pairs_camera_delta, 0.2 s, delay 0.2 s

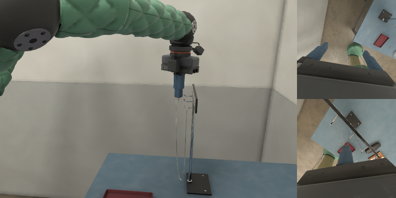R 97 -17 815, -1 96 29, 77 19 -61, 0. L -53 -288 1108, -1 96 29, 6 29 -96, 110. Camera 558, 0 -96 -29

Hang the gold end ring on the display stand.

R: position x=+6 y=-2 z=-2 rotation rx=-0.1 ry=-0.1 rz=-0.3 | L: position x=-1 y=+0 z=+0 rotation rx=+0.0 ry=+0.0 rz=-0.1
